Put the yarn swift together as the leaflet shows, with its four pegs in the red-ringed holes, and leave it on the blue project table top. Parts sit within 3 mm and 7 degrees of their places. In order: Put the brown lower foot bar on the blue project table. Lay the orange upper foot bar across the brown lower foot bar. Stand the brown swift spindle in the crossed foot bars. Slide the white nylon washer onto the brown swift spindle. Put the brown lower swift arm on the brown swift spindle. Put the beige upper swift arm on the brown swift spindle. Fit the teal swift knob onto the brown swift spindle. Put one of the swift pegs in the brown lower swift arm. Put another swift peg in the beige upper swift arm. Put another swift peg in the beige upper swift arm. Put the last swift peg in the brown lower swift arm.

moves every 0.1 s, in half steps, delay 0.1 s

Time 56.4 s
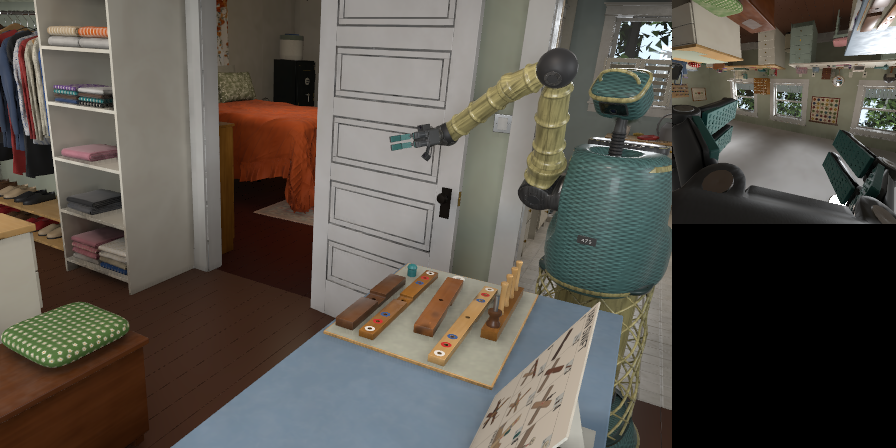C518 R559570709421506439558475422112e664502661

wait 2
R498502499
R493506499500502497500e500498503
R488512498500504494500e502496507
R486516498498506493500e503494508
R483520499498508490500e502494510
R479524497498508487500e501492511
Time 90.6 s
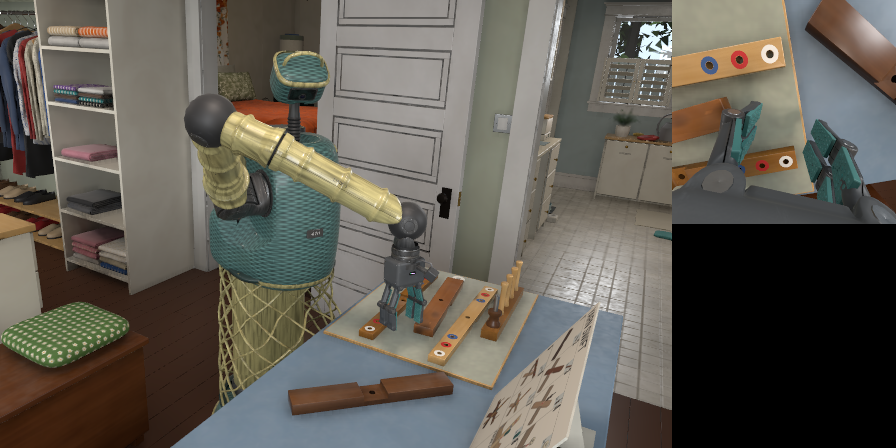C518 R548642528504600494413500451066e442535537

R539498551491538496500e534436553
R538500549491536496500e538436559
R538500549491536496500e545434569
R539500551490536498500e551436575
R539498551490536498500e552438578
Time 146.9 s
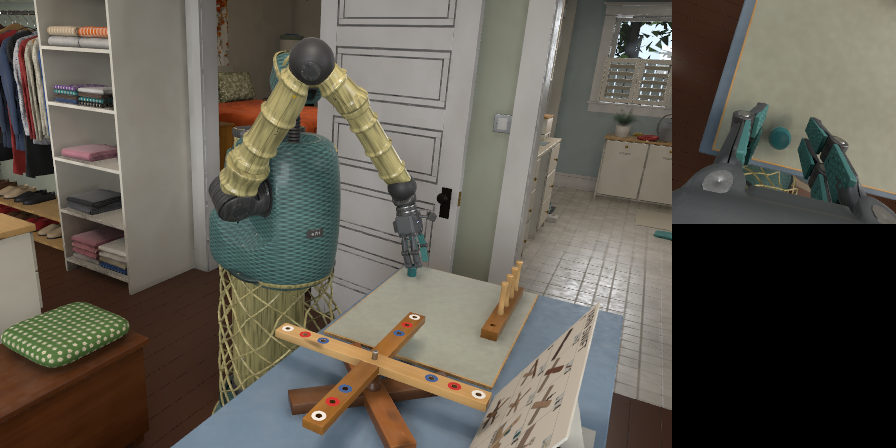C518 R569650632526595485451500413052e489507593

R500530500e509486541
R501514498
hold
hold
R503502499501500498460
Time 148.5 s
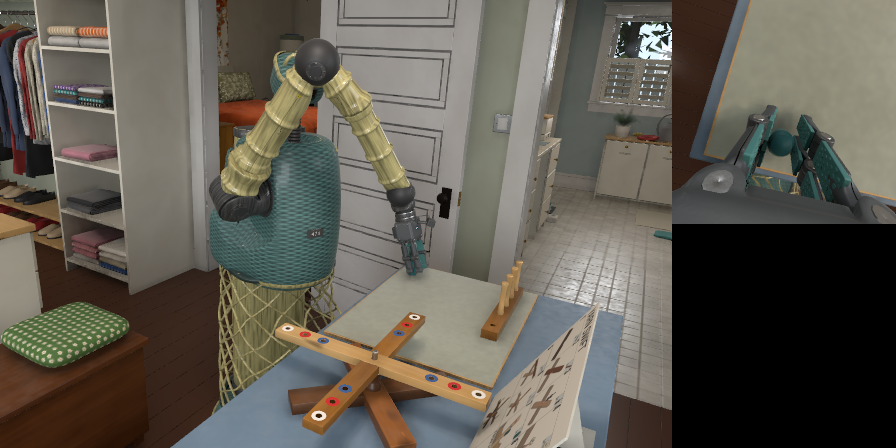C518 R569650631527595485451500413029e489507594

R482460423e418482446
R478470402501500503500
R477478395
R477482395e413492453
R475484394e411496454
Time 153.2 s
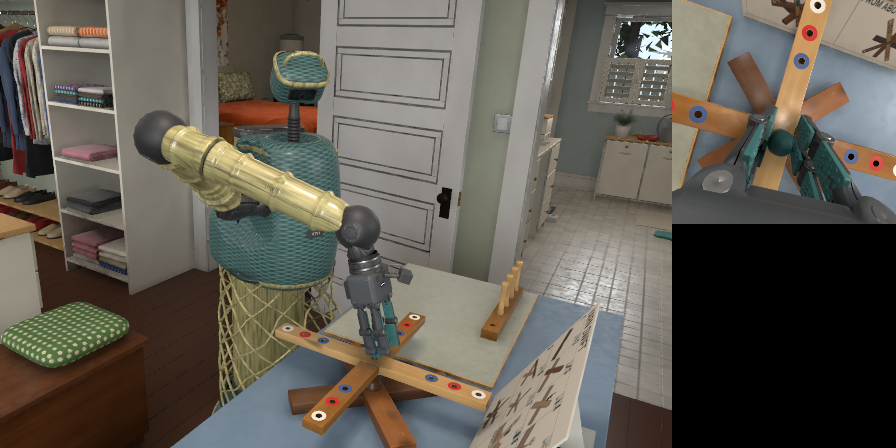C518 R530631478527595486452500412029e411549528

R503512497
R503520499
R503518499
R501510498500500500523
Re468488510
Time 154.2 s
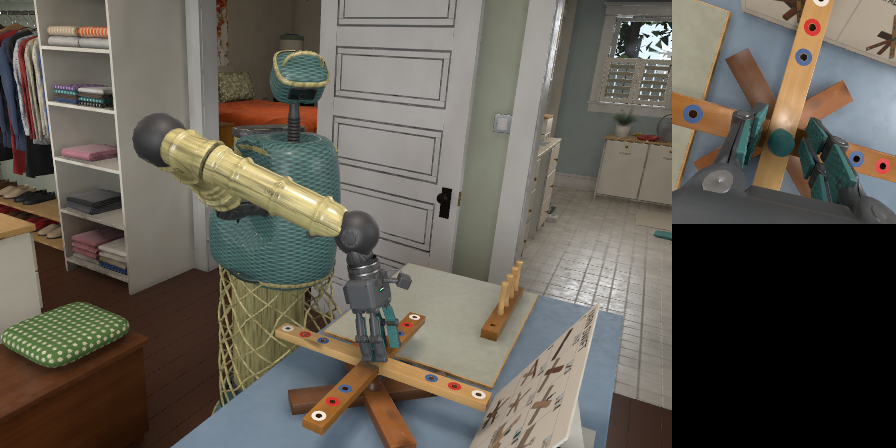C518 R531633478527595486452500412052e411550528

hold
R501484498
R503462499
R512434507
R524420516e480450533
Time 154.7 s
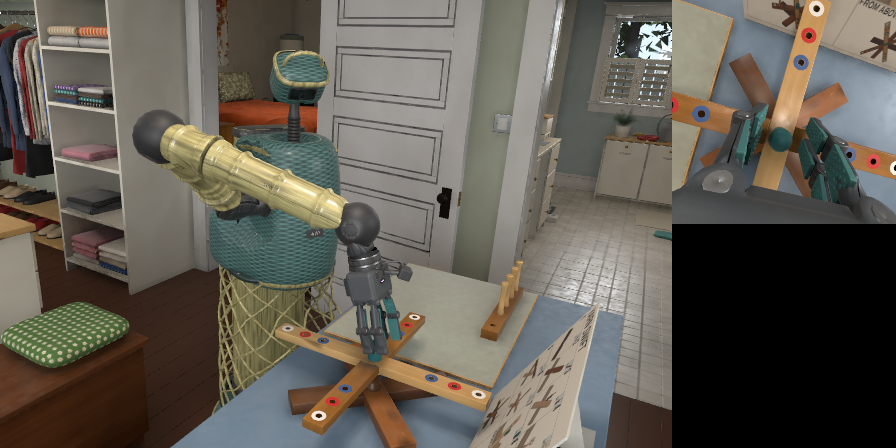C518 R531625478527595486452500412052e411546530

R545430536e496450531
R564452555498500499500e513448531
R577480565498502499500e524450530
R581498571e534454527
R582506573e538456529
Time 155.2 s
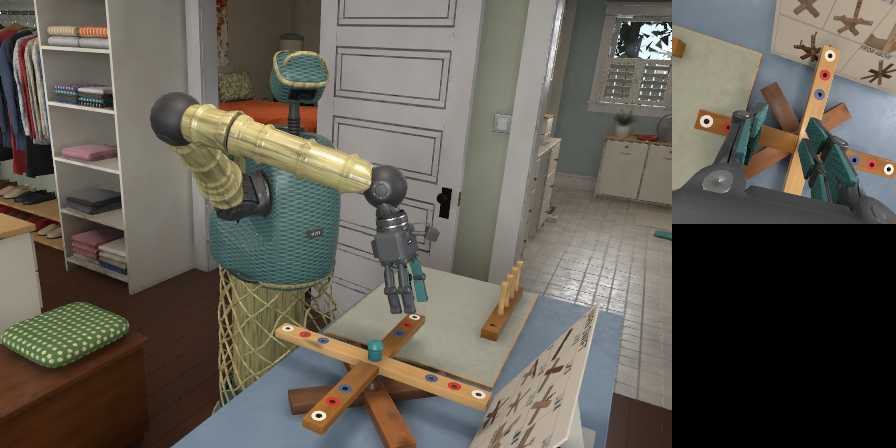C518 R548613494527595484451500413052e423538534

R582508573501500498500e540458530
R582508573499502497500e541458532
R582508573499502497482e546458535
R582508573e548460535
R580508573e551460539
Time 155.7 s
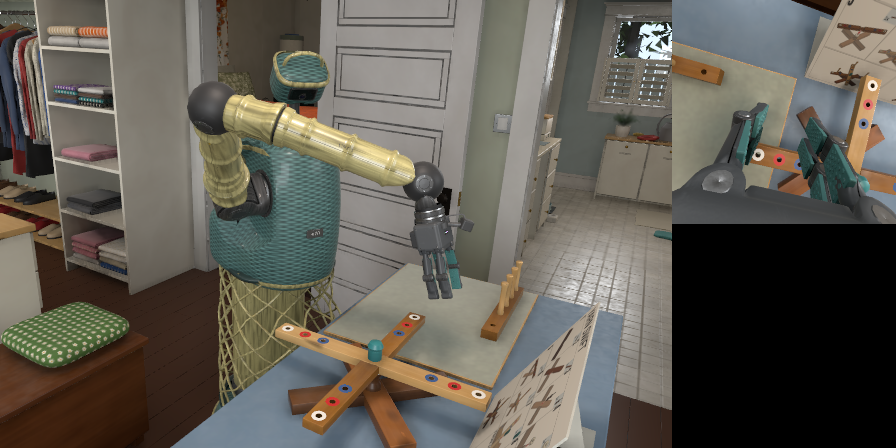C518 R570615515528595483450500413035e442532539

R580508573501502498500e552462541
R582508573e554464542
R582508573e557464545
R582508573499500497500e557466550
R580508573e556468552
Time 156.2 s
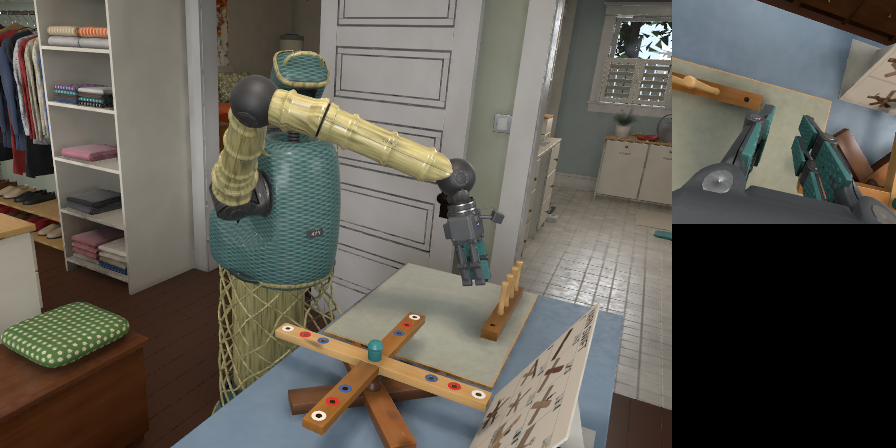C518 R592616536529594483449500414034e464529548

R581508571e558470553
R583508572499502497500e559472555
R580512573e558476557
R575516568e555480555
R567524558e548482551
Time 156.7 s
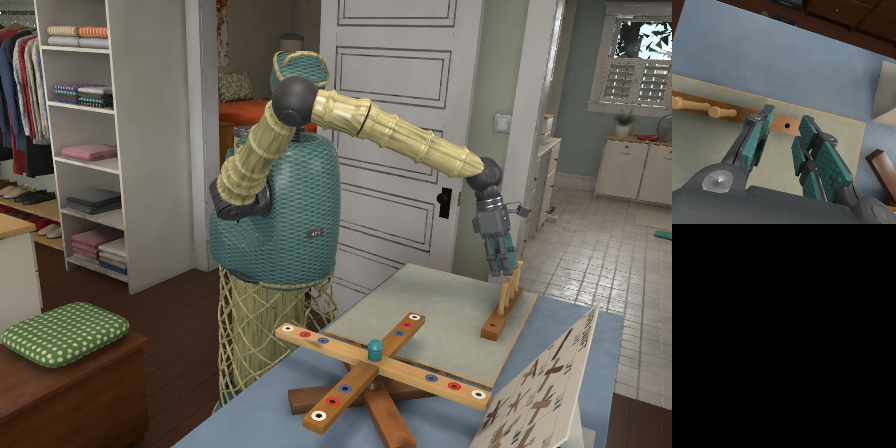C518 R614619557529594482448500415034e486530559

R542534535e526484537
R517540511e504482521
R503528499501502498500e490478513
R501512498
R503504499
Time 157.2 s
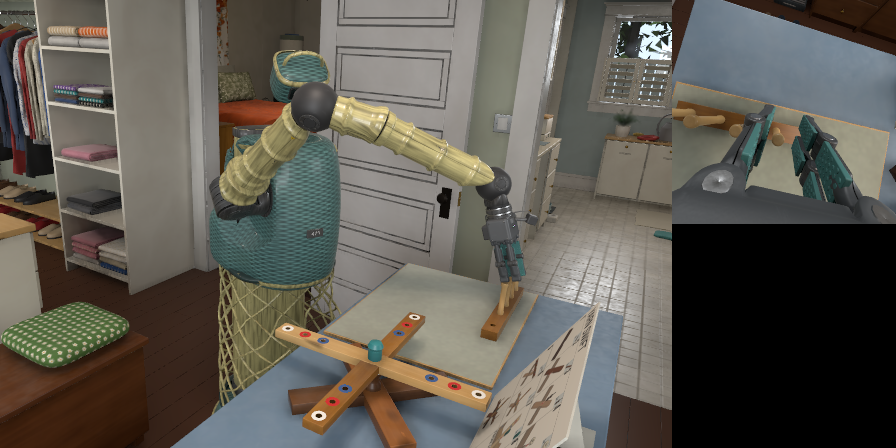C518 R619626562529594482447500415034e492532561

hold
hold
hold
R503520499500498500500
R503538499
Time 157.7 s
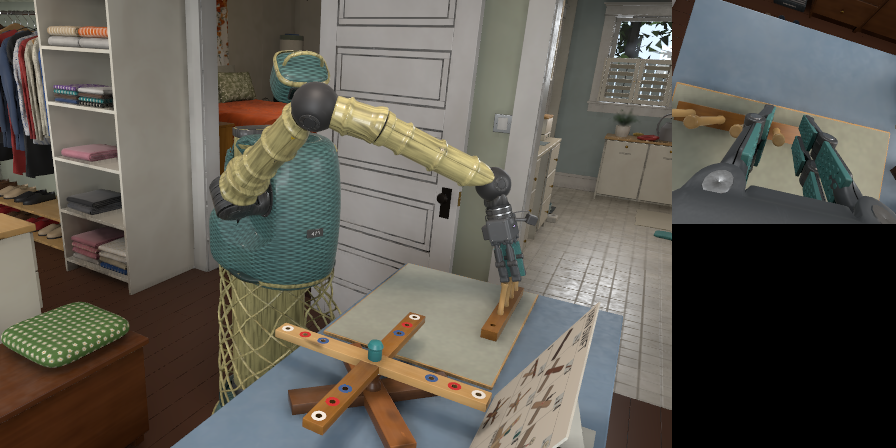C518 R619627562530594482448500415034e493532561

R503552497501498498500
R502558496
R500556500500500500500e500488511
R502548501e499488513
R503532497
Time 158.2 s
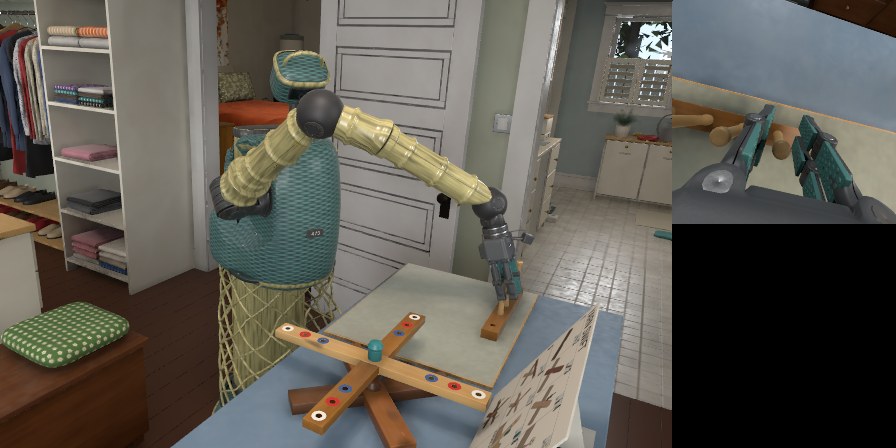C518 R619641562530594482448500415034e496537560

R503514497
hold
R503504499500500500466
hold
hold
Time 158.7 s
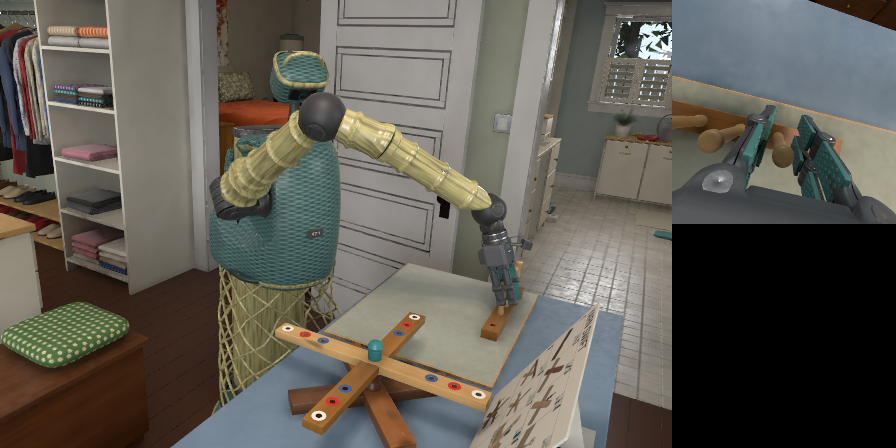C518 R619642562530594482448500415014e497538560

R501502498
hold
hold
R503484497
R503462497
R500436496e463448515
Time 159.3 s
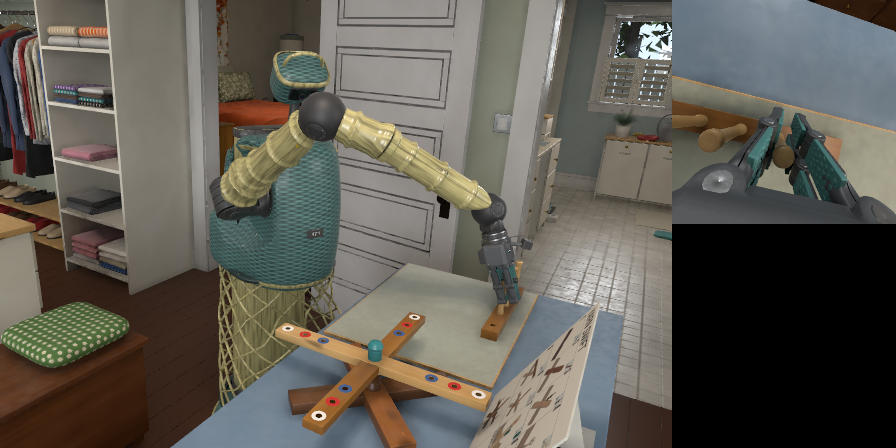C518 R619640562530594482448500415013e496536561

R495420491e453444513
R486412481e442442510
R476412468e432444506
R459424448e420448495
R445448434e411458484
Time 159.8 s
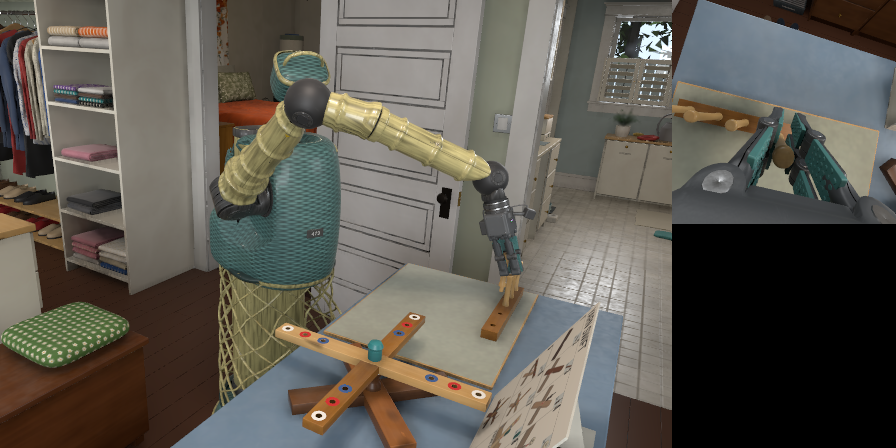C518 R614616557531593482448500414013e483528558

R435474423502498501500e408468477
R430494419e407474474
R431502417e408478477
R432504419e410484477
R430506419e409486479
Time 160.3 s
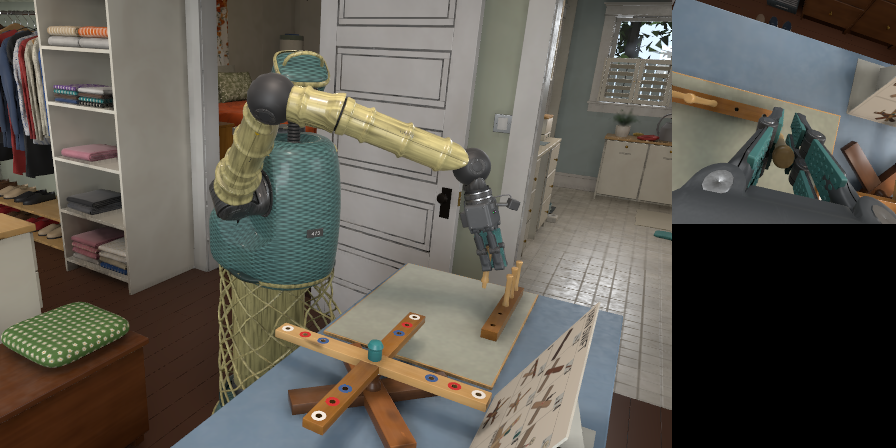C518 R595611535531594483449501414013e462529547

R431506417499498502500e408488481
R430504419e409490484
R430504419e408492485
R430504419e410496488
R431506417e411498489
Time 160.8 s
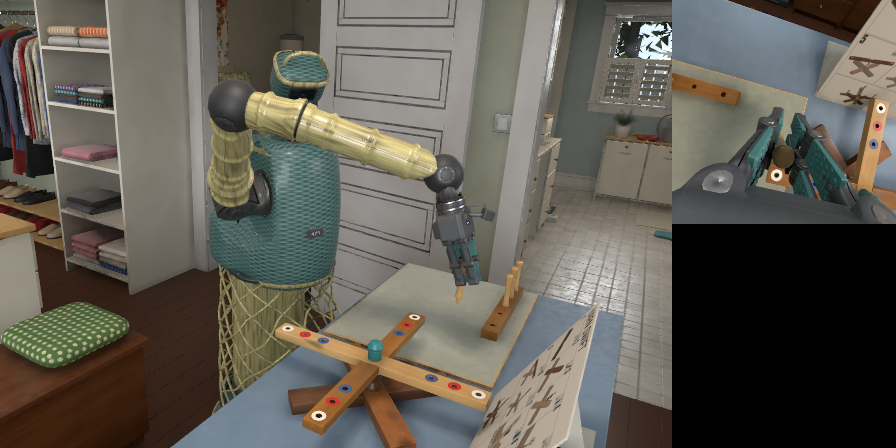C518 R575611513531594483450500413013e443533538

R431506417e411500491
R430504419500498500500e412500493
R430504419e415502495
R429504416e417504496
R431506417e421506497
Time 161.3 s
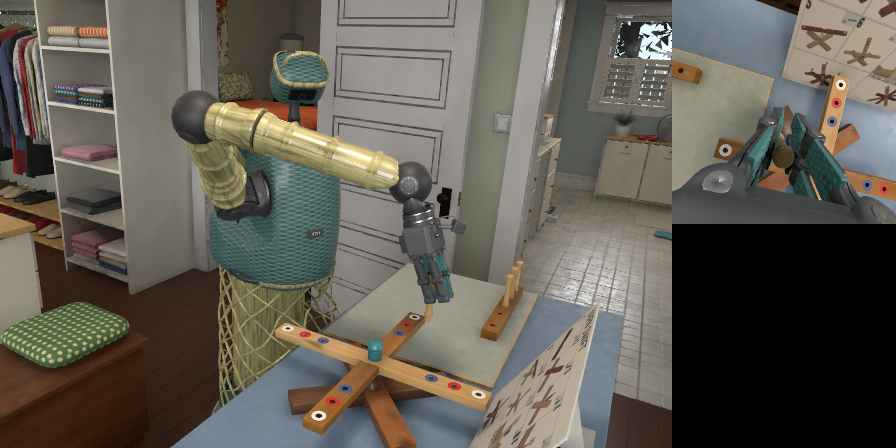C518 R555611491531593483451501413013e426540532

R430504419499500502500e422506500
R430504419e426508501
R430504419e428508502
R429506416500498500500e430510501
R431506417e434510503
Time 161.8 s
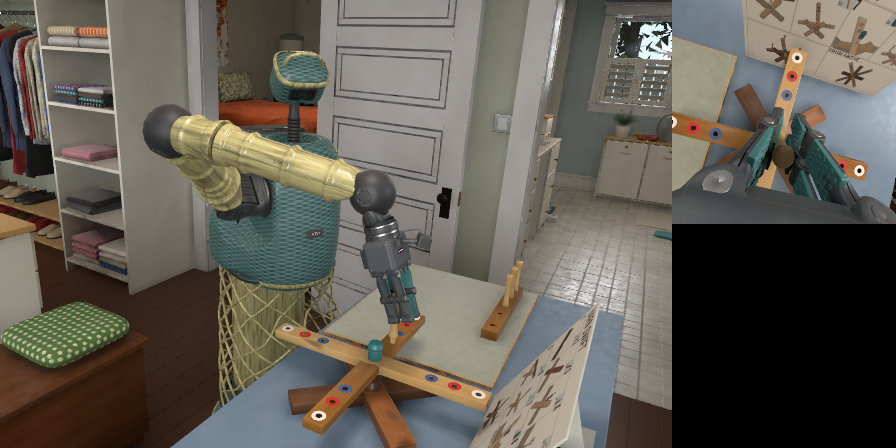C518 R535612468531594483451500413013e413548529

R429504416e438510504
R431504417499500502500e439510505
R433510422e445510503
R438518426499500502500e448510504
R460532451
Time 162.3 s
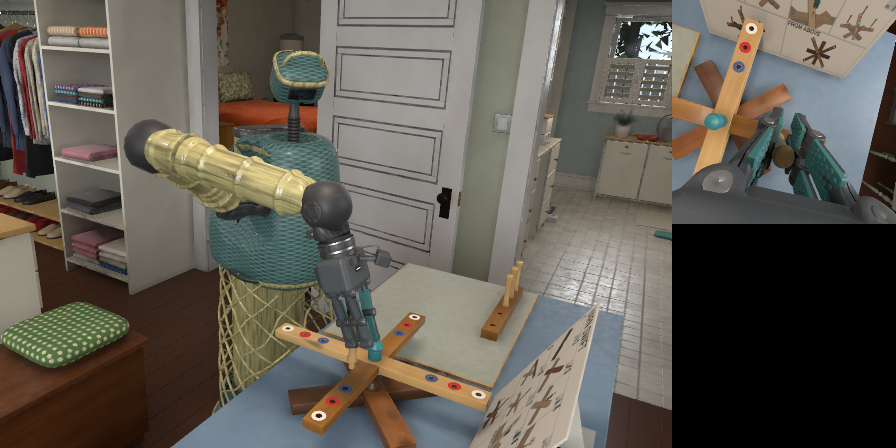C518 R515613446531594484452501412013e405556526

R482544475
R498536490
R502522496
R503514499
R503510499
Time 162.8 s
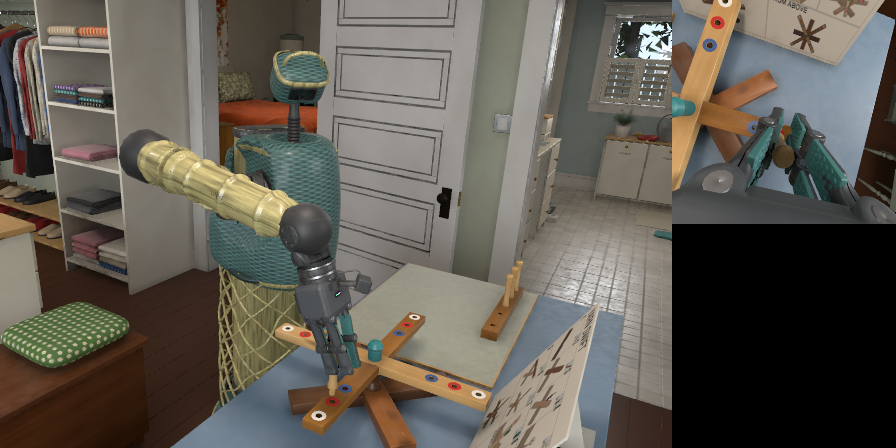C518 R511621442531594483452500412013e404559525

R503508497
hold
hold
hold
R502508496501500498500
R500512494
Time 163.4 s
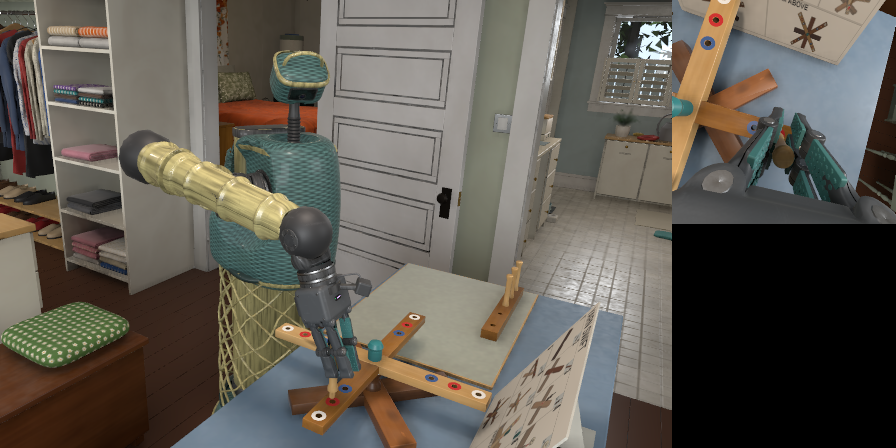C518 R511622442531594483452500412013e404559524

R500514494501500498500
R504514495
R503512497
R503512499
hold
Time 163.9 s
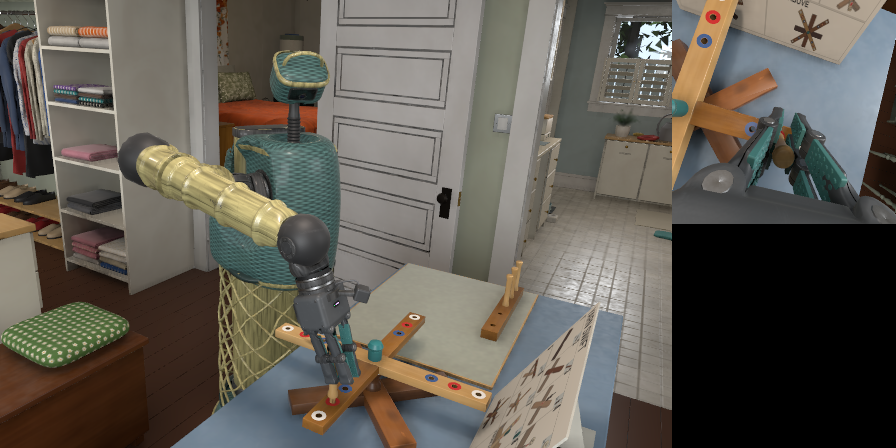C518 R511625441532593484452501412013e404561524

hold
hold
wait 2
R502502494
hold
hold
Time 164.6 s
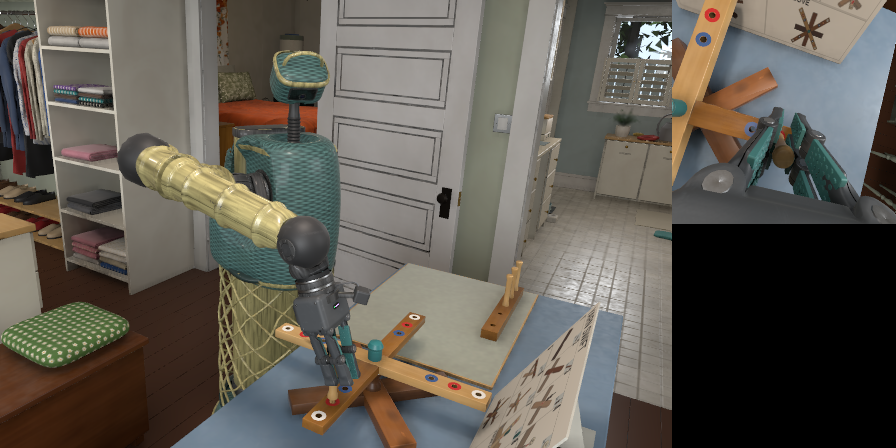C518 R511625441532593484452501412013e404561524

hold
R503512497
R503518497
R503516497
R501508498500500500521
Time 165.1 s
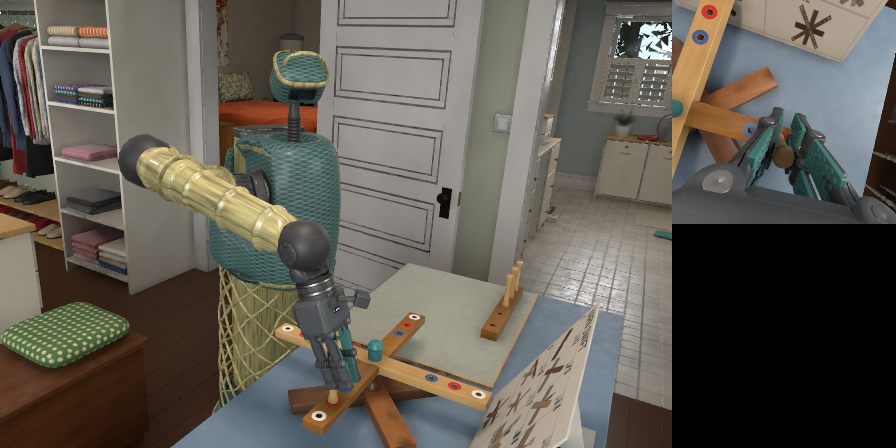C518 R511627441532593484452501412013e404561524

R501504498
R502504496
hold
hold
hold
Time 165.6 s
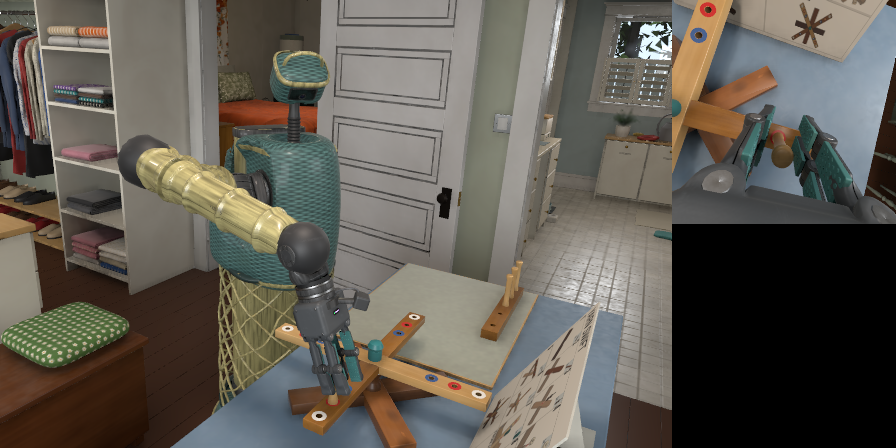C518 R511628441532593484452501412035e404561524

R503484497e463482515
R503462497e464476518
R501434498
R504414500
R517404511
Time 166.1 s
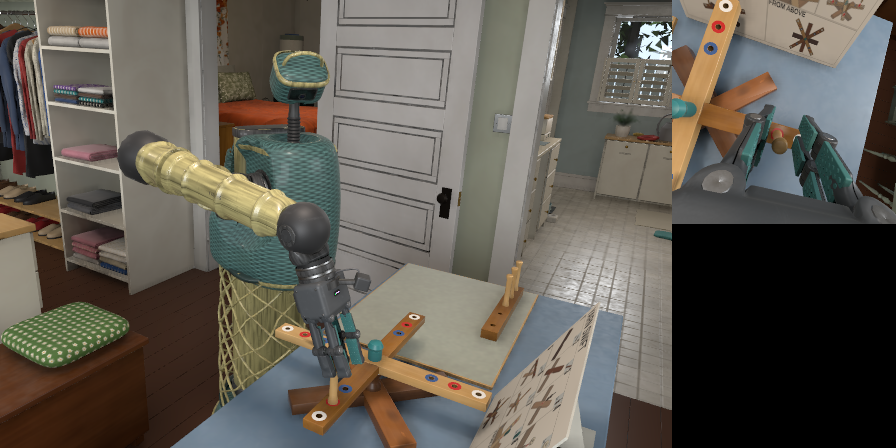C518 R511614441532593484452501412035e404557525

R530412528e481446531
R547438548e481452529
R562468565e486452529
R570494575e488454528
R573506578e492458525
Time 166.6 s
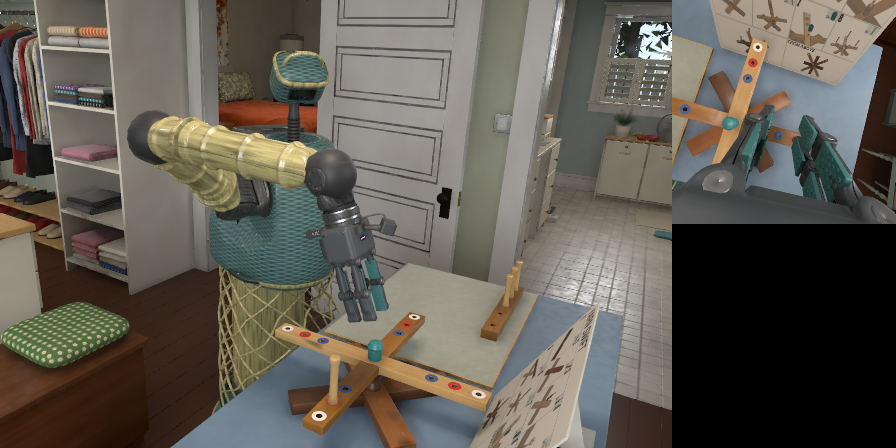C518 R524599457532593483452501412035e409547530

R573512578e496460524
R572512578e501460524
R573512578500498500500e507458525
R573512578e509458525
R573512580e515458526
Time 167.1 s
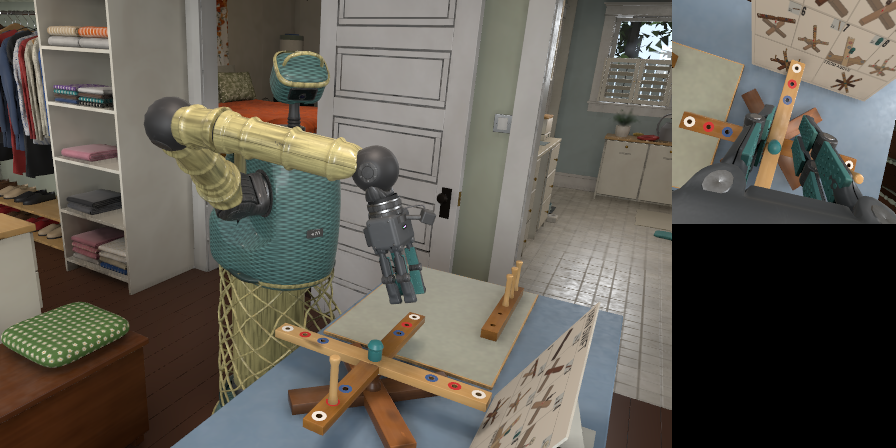C518 R544601479532593483453500412035e419540533

R573512578e519458527
R572510578e523458527
R573512580e527458529
R573512578e531458530
R573512578e534458534
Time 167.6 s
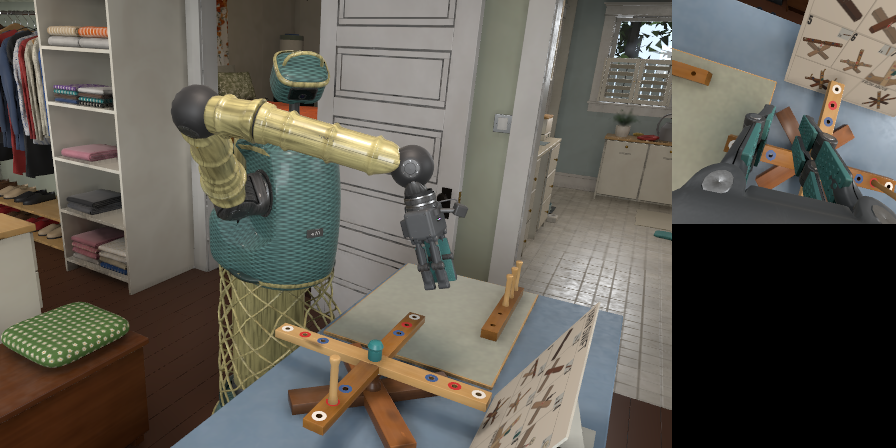C518 R563604502531593483453500412035e433534537

R572510578e535458534
R573510578e539460536
R573512578e542460539
R573512578e543462542
R573510578500498500500e545462543
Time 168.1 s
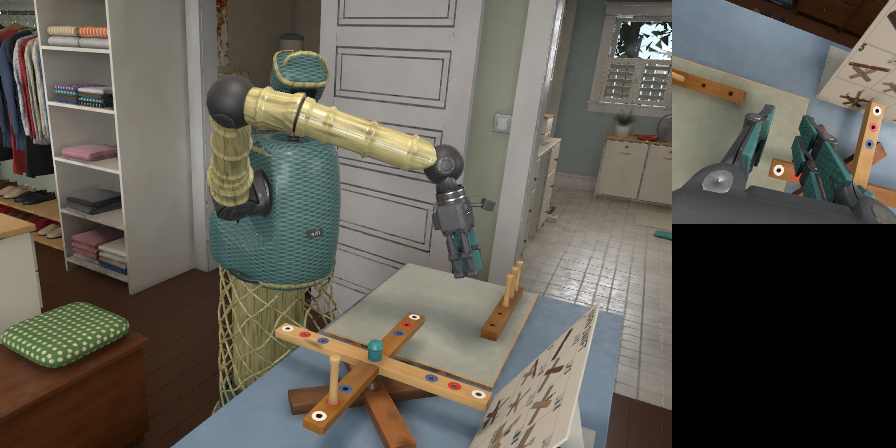C518 R583607524531594483453500412035e451529544

R573510580e548464546
R571512580e549466549
R572512578e551468549
R572512578e552468552
R573512578e553470555
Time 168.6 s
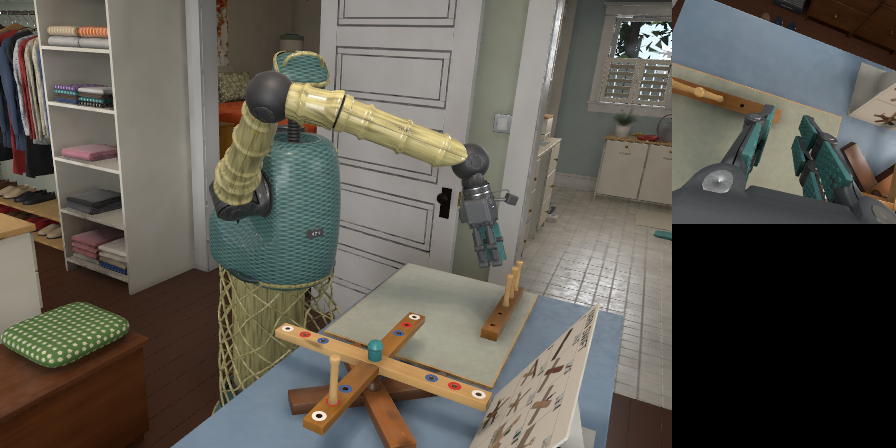C518 R602609547531594484453500412035e471526553

R573512580e554474557
R573512578e553476559
R572516578e553478559
R569524574e551482558
R552544557e541488547
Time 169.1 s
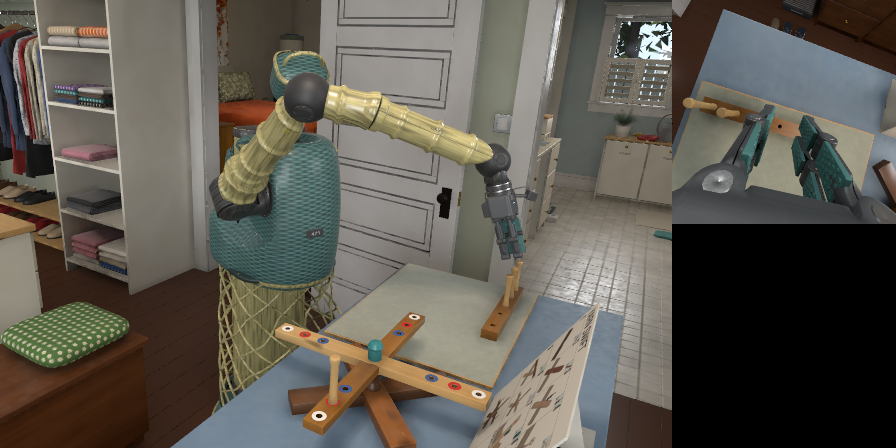C518 R622613569531594484453500412035e492528565

R535562536e529494534
R517560516
R507548503
R503528499
hold
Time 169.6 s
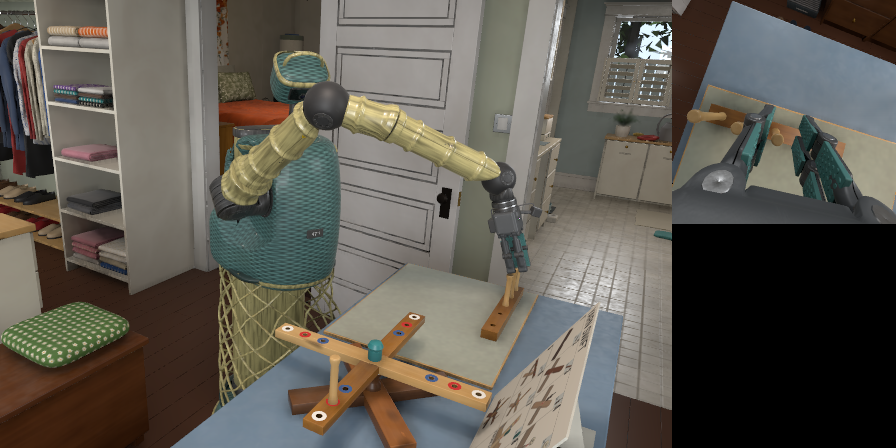C518 R626625575531594484453500412035e499532568

hold
hold
R502522501500498500500
R502542501
R502556501
R503558499e500492506
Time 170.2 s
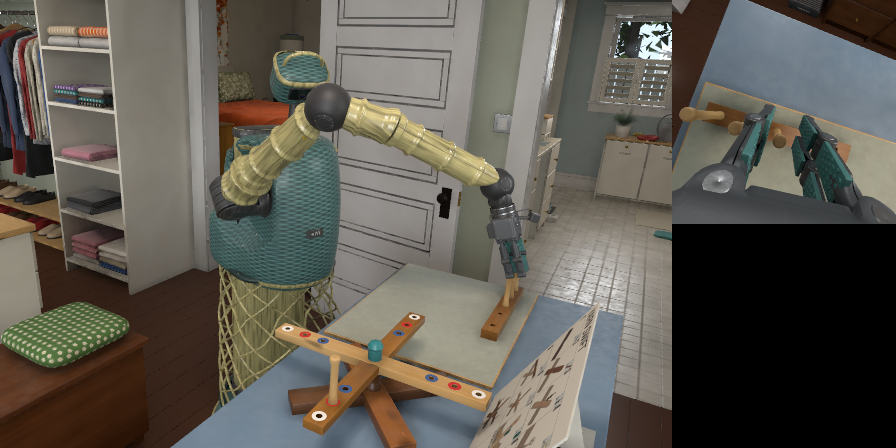C518 R626631575531594484454500411035e501534568

R501556498e500494506
R502550496e499486513
R503532499e496478516
R503514499e490472518
Re488470519
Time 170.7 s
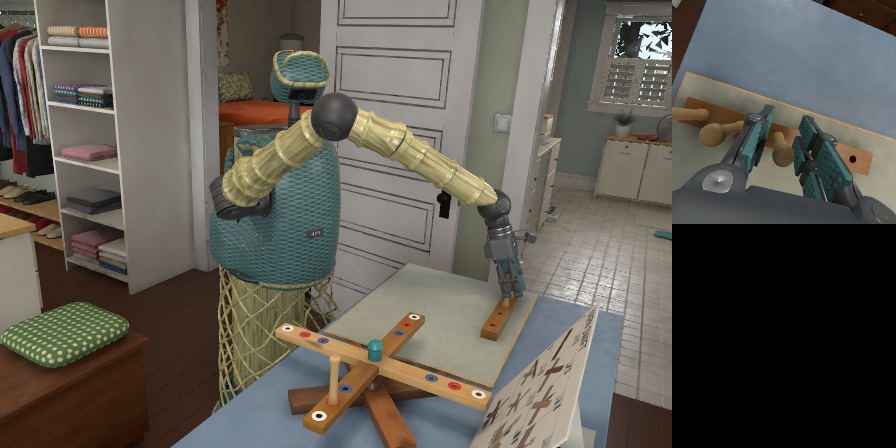C518 R626643575531594484454500411035e504538566

hold
R503502499502500501466
hold
hold
hold
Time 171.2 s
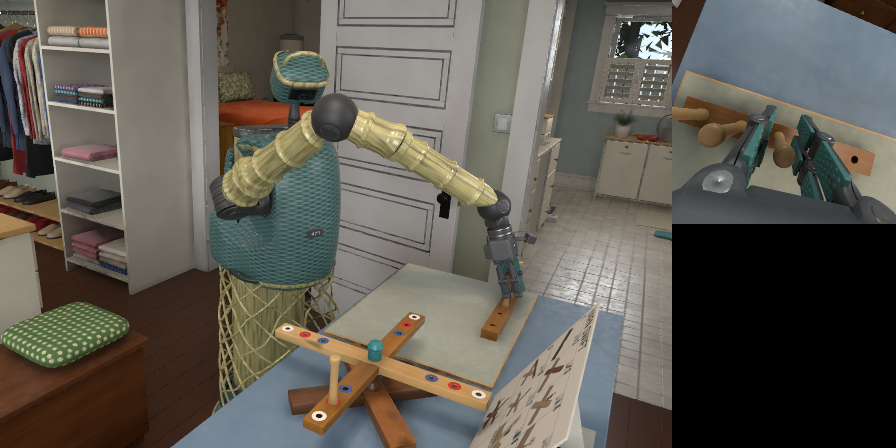C518 R626643575531594484454501411013e504538566

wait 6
R503504499
hold
hold
R503486499
R503464499
R499438497
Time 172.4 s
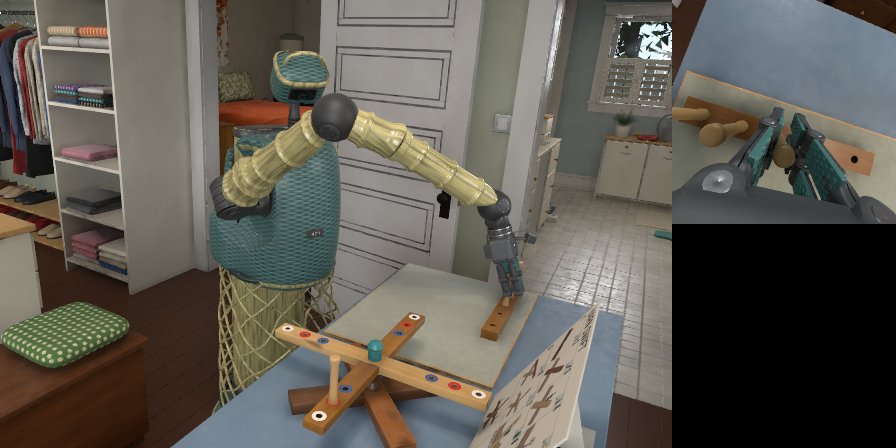C518 R626641575531594484454500411013e503537567

R490422492
R472418479e432436502
R451424467e416436493
R431450454e404440486
R418476448500498500500e397446481
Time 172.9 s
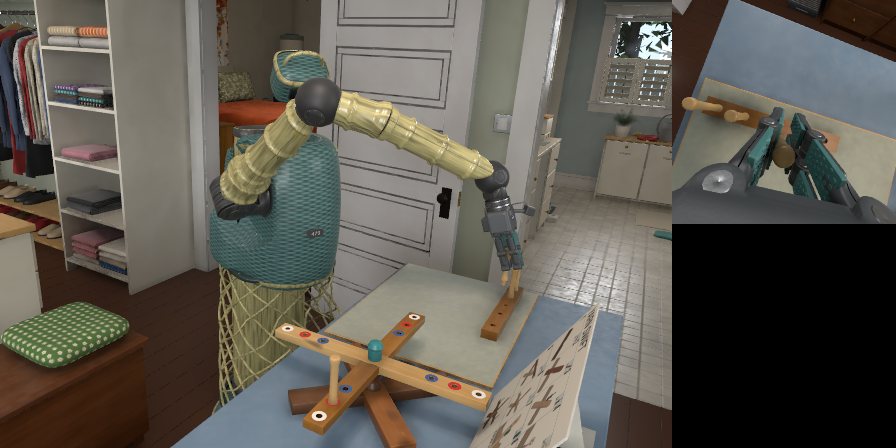C518 R618620570532594484454501411013e487527563

R413492444e396454480
R410498441e394458479
R409500442e393464481
R409500442501500503500e391466485
R408500444e390470489
